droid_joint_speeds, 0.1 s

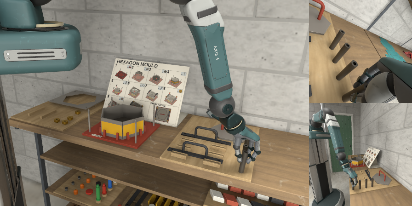R joints 7 83 79 -19 0, 658 -58 68, 0 0 -100, 99 -12 0, 9, tips 15 35 124, 21 59 126, 4 59 125. Torso joints 964. Base. Camera 89 -681 553, 34 87 -35, 94 -35 3

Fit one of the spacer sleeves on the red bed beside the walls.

[0.00, -0.41, 0.36, 0.04, 0.00, 1.00, 0.000, 0.000, 0.000, 0.000, 0.000, 0.000, 0.000, 0.000, 0.000, 0.000, 0.000, 0.000, 0.00]
